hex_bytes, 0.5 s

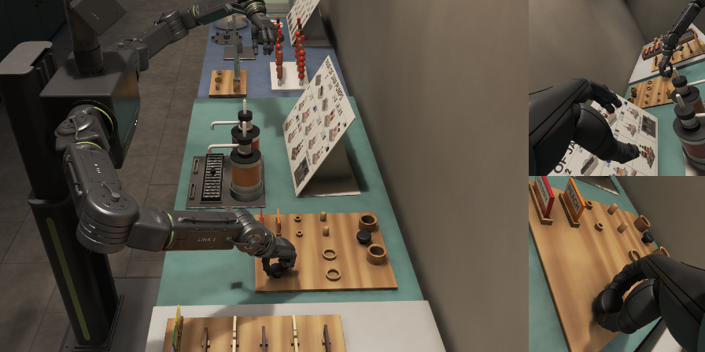R 26 917 896, 0 100 0, 82 0 57, 30, tips 13 15 104, 20 58 105, 5 58 105, -8 33 54, -18 32 48. L -13 622 1513, 0 92 -39, -51 34 79, 54, tips 13 -6 105, 20 -73 105, 6 -73 105, -8 -34 55, -18 -33 50. Base. Camera 957, 0 58 81, 100 1 0

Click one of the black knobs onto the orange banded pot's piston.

7FF7FA6AE800800800CF18008008007FE7F27FA80A7F18078018007DB8058047DF800800800800800800534800800800800800800800800800800800800800800800800800800
